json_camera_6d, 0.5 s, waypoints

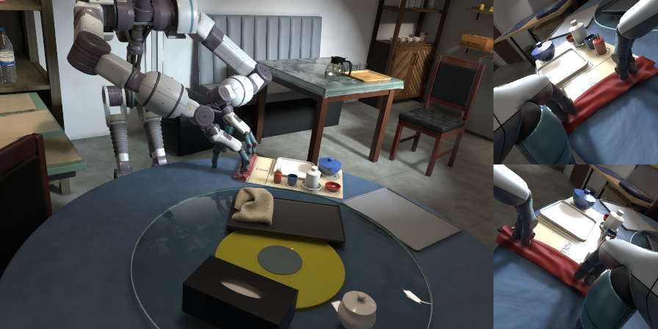R -73 7 1743, -8 85 52, 99 12 -4, 96, tips 21 0 153, 30 115 155, 6 116 154. L -44 -58 1883, -10 93 35, -95 -20 24, 95, tips 21 0 153, 30 -116 155, 6 -116 155. Base. Camera 794, 9 -90 -43
{"right": {"position": [-0.073, 0.007, 1.743], "rotation": [0.103, -0.513, 0.852, 0.991, 0.124, -0.044], "gripper": 0.096, "thumb": [0.021, 0.000, 0.153], "index": [0.030, 0.115, 0.155], "middle": [0.006, 0.116, 0.154]}, "left": {"position": [-0.044, -0.058, 1.883], "rotation": [-0.294, 0.310, -0.904, -0.950, -0.198, 0.241], "gripper": 0.095, "thumb": [0.021, 0.000, 0.153], "index": [0.030, -0.116, 0.155], "middle": [0.006, -0.116, 0.155]}, "base": [0.000, 0.000, 0.000]}

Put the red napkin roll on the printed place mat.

{"right": {"position": [-0.072, 0.010, 1.744], "rotation": [0.103, -0.514, 0.852, 0.991, 0.127, -0.043], "gripper": 0.095, "thumb": [0.021, 0.000, 0.153], "index": [0.030, 0.115, 0.155], "middle": [0.007, 0.115, 0.154]}, "left": {"position": [-0.044, -0.057, 1.884], "rotation": [-0.293, 0.309, -0.905, -0.949, -0.208, 0.236], "gripper": 0.095, "thumb": [0.021, -0.001, 0.153], "index": [0.030, -0.115, 0.155], "middle": [0.006, -0.116, 0.155]}, "base": [0.000, 0.000, 0.000]}
